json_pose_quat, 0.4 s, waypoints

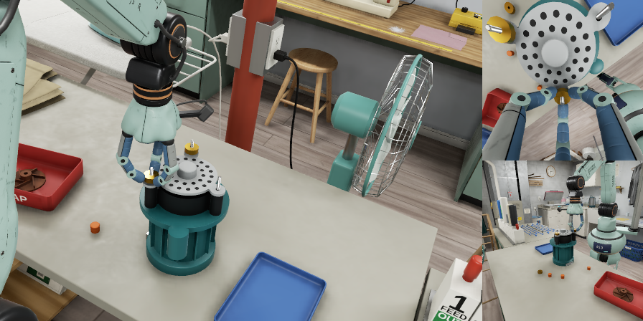R 373 -112 214, 1 0 -100, -99 13 -1, 20, tips 0 -18 147, 15 9 147, -15 9 146. Base. Camera -286 -227 733, 82 -4 -58, 4 -99 13
{"arm": {"position": [0.373, -0.112, 0.214], "rotation": [0.001, -0.660, 0.751, -0.004], "gripper": 0.020, "thumb": [0.000, -0.018, 0.147], "index": [0.015, 0.009, 0.147], "middle": [-0.015, 0.009, 0.146]}, "base": [0.000, 0.000, 0.000]}

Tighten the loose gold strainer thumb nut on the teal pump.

{"arm": {"rotation": [0.001, -0.776, 0.631, -0.004], "gripper": 0.023, "thumb": [0.000, -0.021, 0.147], "index": [0.017, 0.011, 0.147], "middle": [-0.017, 0.010, 0.146]}}
